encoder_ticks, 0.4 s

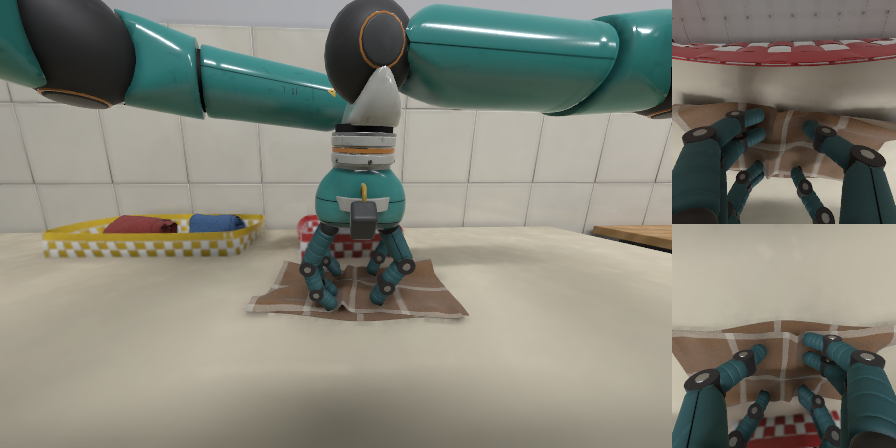R joints 107 48 -73 121 77 -89 11, 428 -39 797, 15 1 -99, 7 100 2, 38, tips 0 -27 144, 12 28 145, -12 28 146. L joints 115 26 -76 71 -85 92 -24, 512 -49 797, -14 4 -99, -7 -100 -3, 40, tips 0 29 144, 12 -29 146, -12 -28 146. Torso joints 358. Base. Head -3 12. Camera 184 -5 933, 98 -5 -21, -5 -100 0
3263,2591,1214,3422,2926,1030,2168,38,0,-27,144,12,28,145,-12,28,146,3353,2341,1185,2856,1077,3100,1777,40,0,29,144,12,-29,146,-12,-28,146,358,0,0,2048,2015,2185

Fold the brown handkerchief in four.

3261,2588,1209,3419,2921,1029,2167,12,0,-13,142,12,14,144,-12,15,144,3349,2340,1184,2855,1076,3097,1775,13,0,14,142,12,-15,144,-12,-15,144,358,0,0,2048,2015,2185
